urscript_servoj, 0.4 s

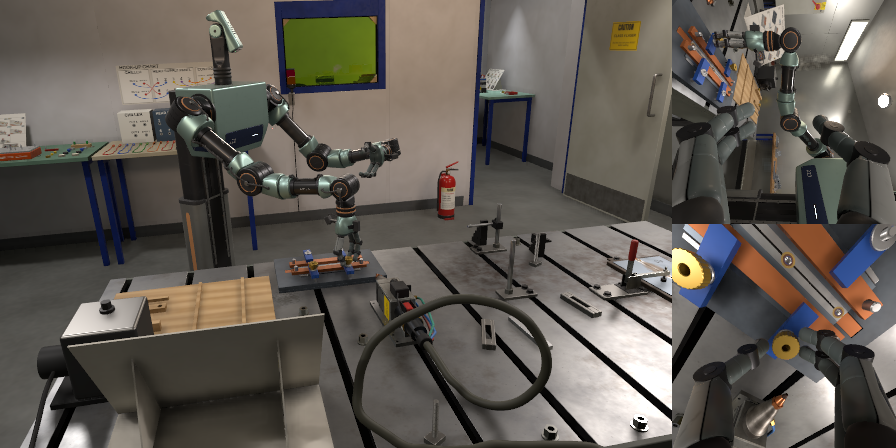R joints 47 -4 48 -2 -95 -80, 646 -203 71, 0 0 -100, 14 99 0, 32, tips 0 -25 146, 12 24 147, -12 24 147. L joints 30 19 74 107 -99 100, 546 144 295, -6 -100 -4, -7 -3 100, 64, tips 0 41 146, 12 -40 147, -12 -40 147. Torso joints 774. Base. Camera 1295 -1477 707, -45 83 -34, 89 46 -4
servoj([0.8229, -0.0617, 0.8433, -0.0429, -1.6621, -1.3896]) # right
rq_move(189) # right
set_thumb([0.000, -0.025, 0.146]) # right
set_index([0.012, 0.024, 0.147]) # right
set_middle([-0.012, 0.024, 0.147]) # right
servoj([0.5195, 0.3262, 1.2945, 1.8624, -1.7293, 1.7507]) # left
rq_move(125) # left
set_thumb([0.000, 0.041, 0.146]) # left
set_index([0.012, -0.040, 0.147]) # left
set_middle([-0.012, -0.040, 0.147]) # left
set_torso([0.774])
set_base([0.000, 0.000, 0.0000])

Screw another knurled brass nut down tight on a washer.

servoj([0.8347, -0.0633, 0.8219, -0.0424, -1.6544, -2.3177]) # right
rq_move(190) # right
rq_move(126) # left
set_thumb([0.000, 0.041, 0.145]) # left
set_base([0.000, 0.000, 0.0004])
